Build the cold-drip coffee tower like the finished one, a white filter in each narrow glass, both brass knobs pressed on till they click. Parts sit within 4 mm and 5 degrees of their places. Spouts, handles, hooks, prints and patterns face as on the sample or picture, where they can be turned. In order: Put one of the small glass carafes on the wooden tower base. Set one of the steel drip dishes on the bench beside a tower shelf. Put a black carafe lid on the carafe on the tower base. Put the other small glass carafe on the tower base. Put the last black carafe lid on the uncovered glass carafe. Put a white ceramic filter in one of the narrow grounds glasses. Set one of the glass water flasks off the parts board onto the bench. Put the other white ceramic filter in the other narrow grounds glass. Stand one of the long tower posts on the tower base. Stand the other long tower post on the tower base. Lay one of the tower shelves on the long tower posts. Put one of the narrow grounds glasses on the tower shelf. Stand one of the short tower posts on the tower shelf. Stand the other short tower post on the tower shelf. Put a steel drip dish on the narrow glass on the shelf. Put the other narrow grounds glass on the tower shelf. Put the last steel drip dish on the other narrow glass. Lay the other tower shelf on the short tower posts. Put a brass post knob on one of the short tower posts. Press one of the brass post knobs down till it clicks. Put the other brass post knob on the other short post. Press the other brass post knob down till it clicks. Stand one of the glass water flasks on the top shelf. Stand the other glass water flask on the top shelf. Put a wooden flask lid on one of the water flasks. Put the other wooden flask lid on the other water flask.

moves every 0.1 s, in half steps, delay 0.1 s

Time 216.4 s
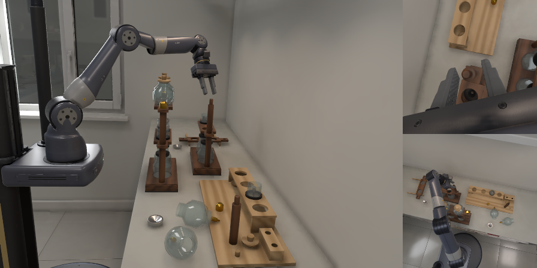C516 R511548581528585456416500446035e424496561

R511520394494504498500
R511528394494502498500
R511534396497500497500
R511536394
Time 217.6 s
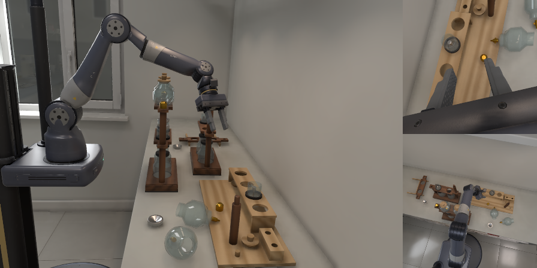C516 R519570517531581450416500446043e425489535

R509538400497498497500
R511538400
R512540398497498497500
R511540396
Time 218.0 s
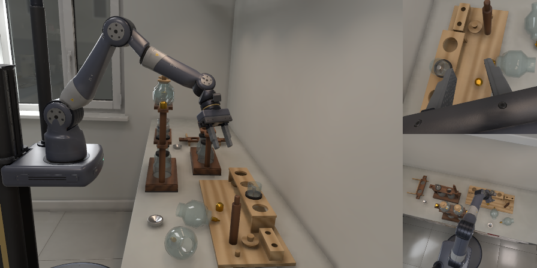C516 R523580492533579449416500445043e429492527

R510540398497498497500
R511538400497498497500
R509536406
R508532416496498499500
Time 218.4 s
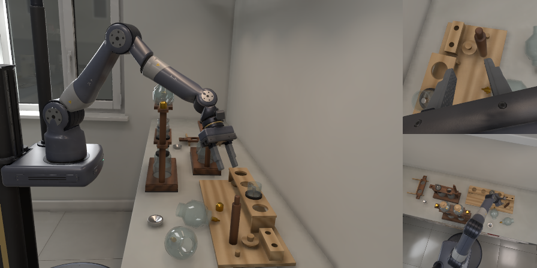C516 R526589470535578448417500444043e435497516

R507522437
R505514461499498497500
R500506483
R498500495
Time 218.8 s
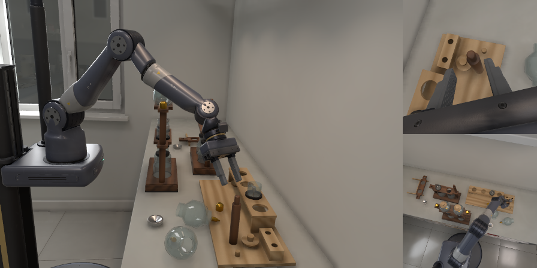C516 R527594459536577447418500443043e439502509

hold
hold
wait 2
R497498503
hold
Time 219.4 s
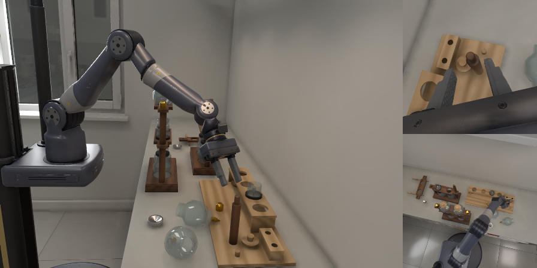C516 R527594458537577447418500443043e439502509

hold
hold
R503510492
R508524482
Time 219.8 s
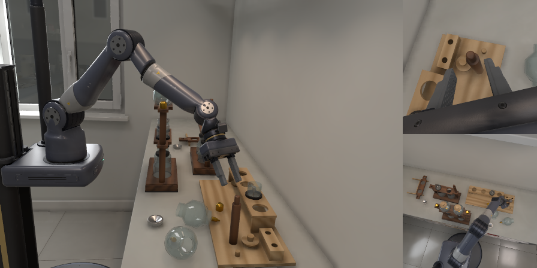C516 R527594458537577447418500443043e438502509

R514538473
R517542470
R513536475
R508522482500502500465
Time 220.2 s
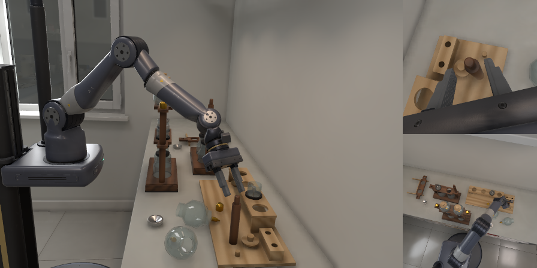C516 R530601453537577447418500443043e443508506

R505510491
hold
R498498499
hold
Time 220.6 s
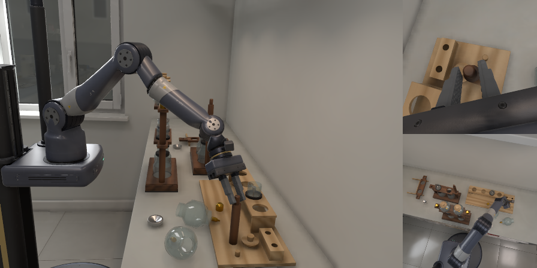C516 R532605451536577447417500444025e445511504

hold
hold
R497484501
R497470501
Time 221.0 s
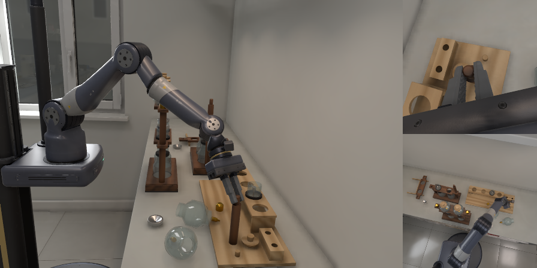C516 R532604451536577447417500444014e445511504

R499454502
R499444504500498500500
R497440520500496500500
R496440541498494499500
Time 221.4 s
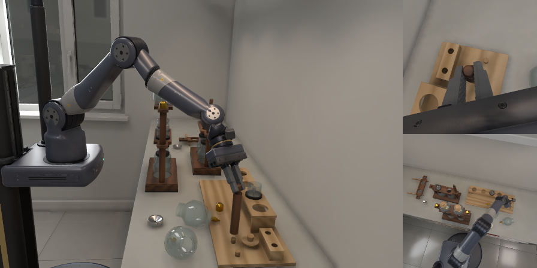C516 R532594452537577447418500443014e442507505

R495448568498490499500
R492456590500486500500
R492460601500482500500
R494462604499482497500
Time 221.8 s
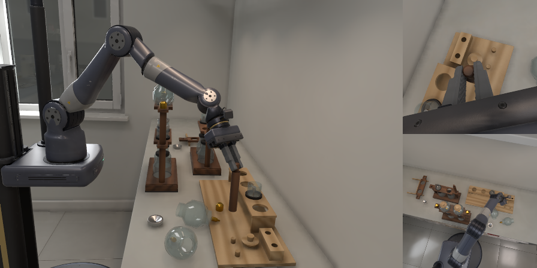C516 R531584468541576450423500436014e436499512

R494462604499484497500
R492464603500484500500
R492462603500482500500
R494462604500482500500
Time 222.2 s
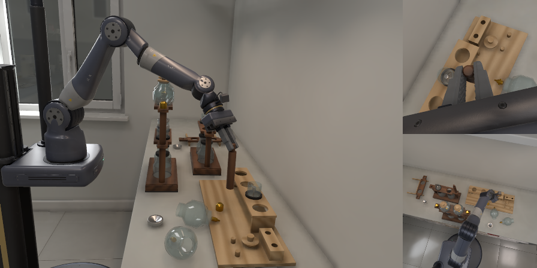C516 R530576490548575455432500427014e429492522

R494462604501482498500
R494464604501484498500
R494462604498484499500
R494462604498482499500
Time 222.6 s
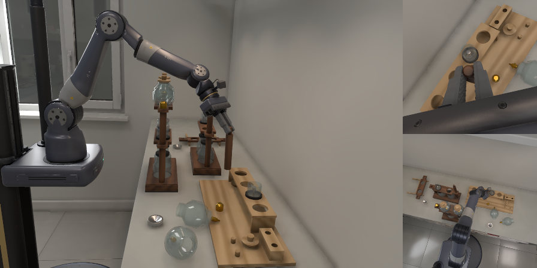C516 R528568513554575461442500418014e422487530

R492462601501482498500
R492462603501484498500
R494462604501484498500
R494462604501482498500
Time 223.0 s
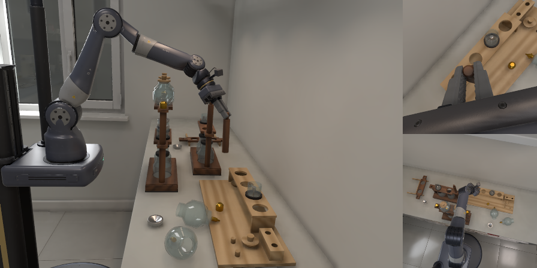C516 R527560536559574468453500412014e417485536

R492464601500482500500
R492464601500482500500
R494464604501482498500
R494462604499484497500
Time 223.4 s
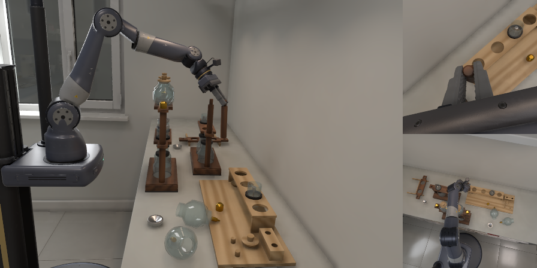C516 R526552559563574476465500406014e414484542

R492462601499484497500
R493462606501482498500
R492464601501482498500
R492464603501484498500
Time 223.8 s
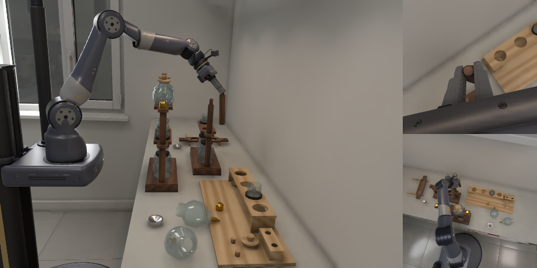C516 R524545579567573483476499403014e414485549

R490470602501484498500
R487474605500484500500
R485482605502484501500
R482490606502486501500
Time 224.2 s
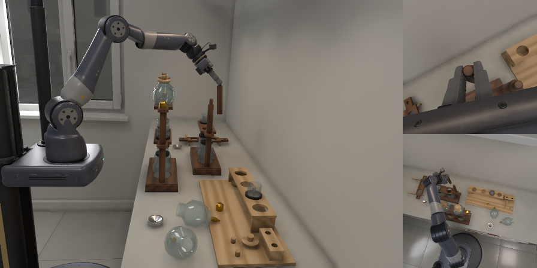C516 R522539605568572492489499401014e415489557

R479498605500486500500
R474506605501488503500
R473512603501490503500
R471520602501490503500
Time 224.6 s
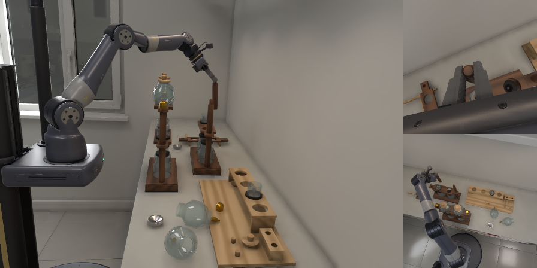C516 R517539628568574499498500400014e417495568

R470524600501490504500
R469526595501492504500
R470528593501492503500
R473524584501494503500
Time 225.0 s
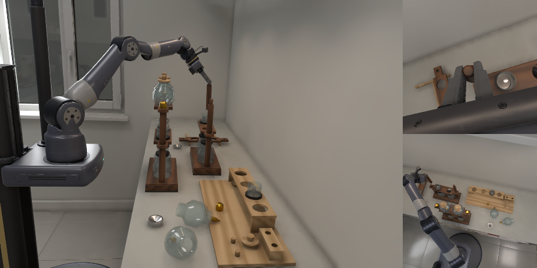C516 R511545650565576503505500400014e420506581

R480516559501496503500
R486510535499496502500
R493502514
hold
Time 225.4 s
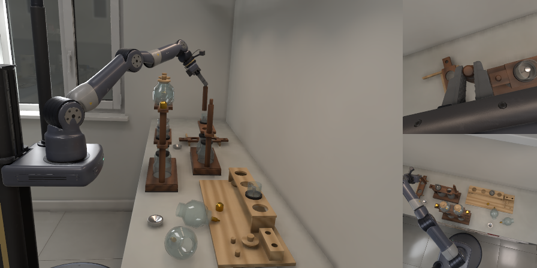C516 R507549662564577505508500400014e421518591

hold
hold
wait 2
R498496493
hold
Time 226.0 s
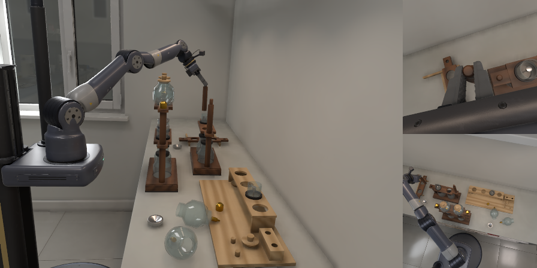C516 R507549663564577505508500400014e422519592

hold
hold
R499500485
R498502468
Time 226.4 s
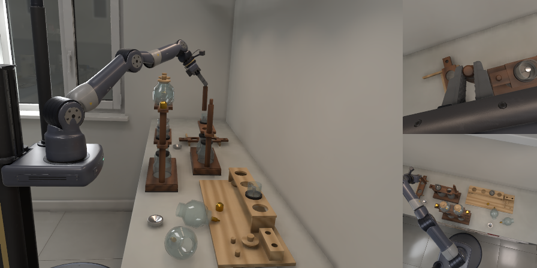C516 R507549662564577505508500400014e421519591

R501502449502500501500
R499506442
R498510451
R496516469
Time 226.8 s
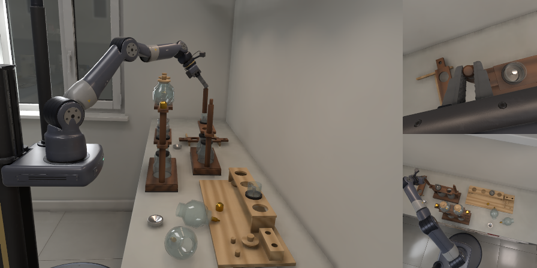C516 R508550652564577506508500400014e419507583

R499518485
R498514493
R499512497
R497514497
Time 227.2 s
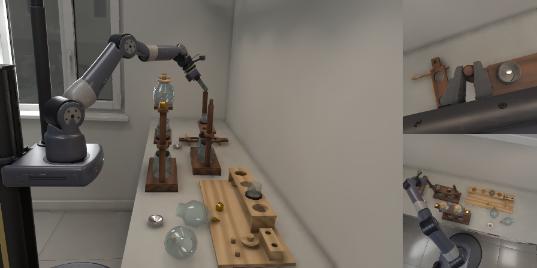C516 R508554649564577505508500400014e418504580

R497518497
R497524497
R499528497
R499532497
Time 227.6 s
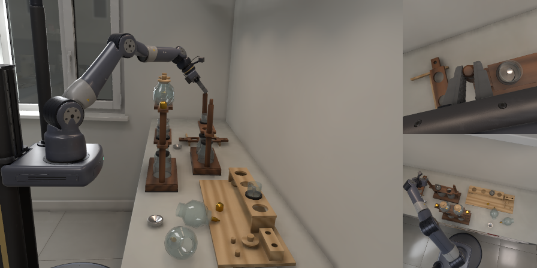C516 R507556649565576506508501400014e417503580

R499532497
R499530497
hold
R501530498500500506500
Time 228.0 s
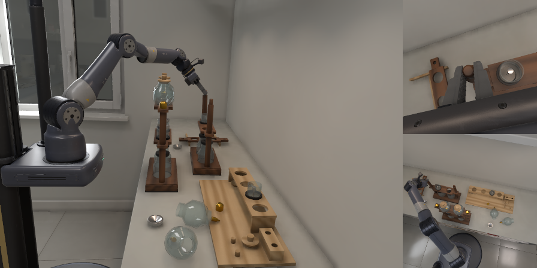C516 R507558649566575506508501400014e417504580

hold
hold
R499524497
R499516497
R499510497
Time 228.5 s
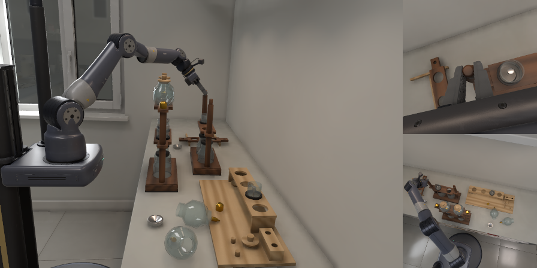C516 R507558649565576506508501400014e417503580

R499504497
R499502497
R499502497499500502510
R497502497499500502505
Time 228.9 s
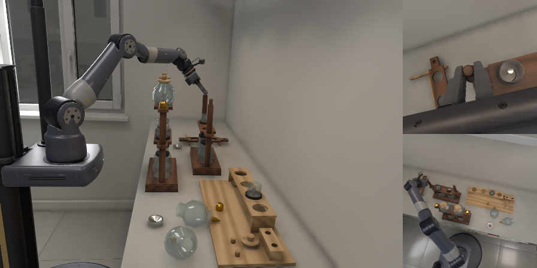C516 R508558649564576506508501400014e418504580

hold
R499500497
R499500497500500500516
R499496497
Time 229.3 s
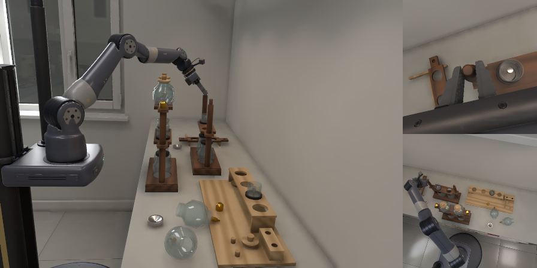C516 R507558649564577506508500400019e418504580

R497490497
R490480499
R479470495
R470458490501502503500
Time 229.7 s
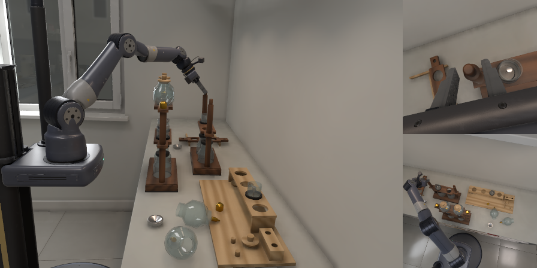C516 R506556649564577506508500400035e417503580

R470448481501504504500
R487444464500510506500
R504444444499514510540
R511450419500518513500
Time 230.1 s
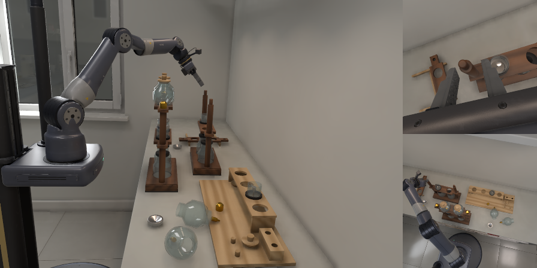C516 R502545644561579503503501400035e414498576

R509456401502520513500
R500466390500520513500
R492478389501518511500
R486486387501516509500
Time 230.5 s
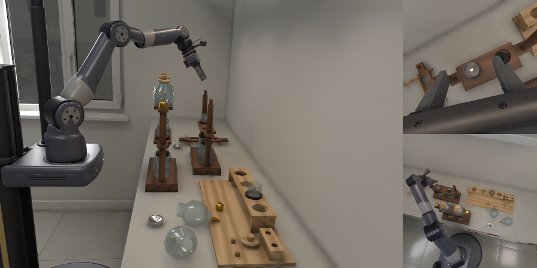C516 R503537623553585495489501401069e414493567

R481492385501516509500
R479498389501514509500
R477500388502514507500
R477502388500514506500
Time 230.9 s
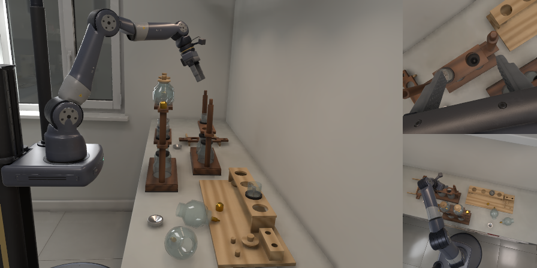C516 R500536599547588491478501402075e407484553

R476502386500514506500
R477502388502514507500
R477500388502514507500
R477502388502514507500
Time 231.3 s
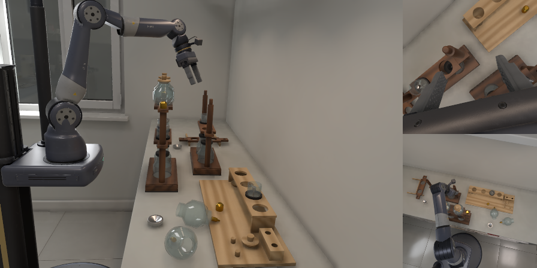C516 R495537574541590487468501405075e399479541

R477502390502514507500
R477502388502514507500
R477502388502512507500
R477502390502512507500
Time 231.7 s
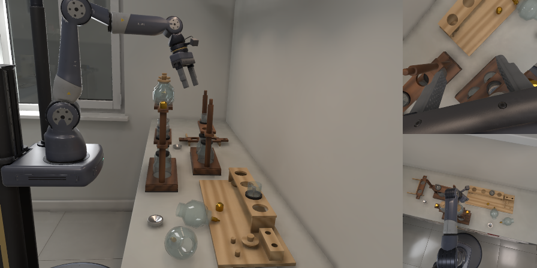C516 R490538551535592485459501409075e391476533

R477500388502514507500
R477502388502514507500
R477504390502514507500
R476510392502514505500
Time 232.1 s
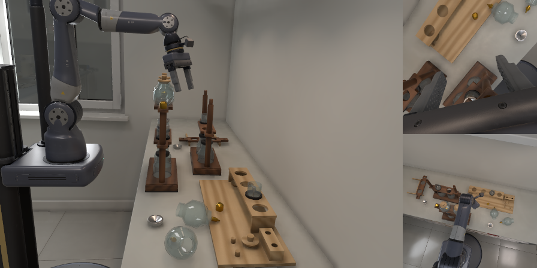C516 R485538526529594484450501413075e386475529

R475520394501516503500
R475538400499518502500
R476554411498518499500
R477574426495520496500
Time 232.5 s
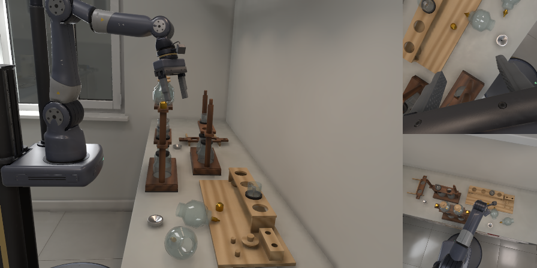C516 R480545504525595482440501420075e384475527

R478588442492520493500
R480598461491518490500
R483602477491518490500
R482606483489516490500
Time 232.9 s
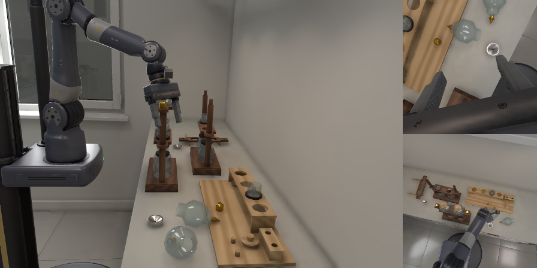C516 R476564493527593474429501430075e385475526

R482608483488516492500
R482608485488516492500
R484606486488516492500
R483602488489516490500
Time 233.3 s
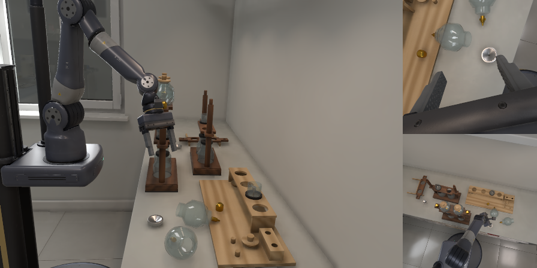C516 R472588489529588462421500439075e395477524

R481600487490516492500
R481598487490516492500
R484596486490516492500
R485592488489516494500
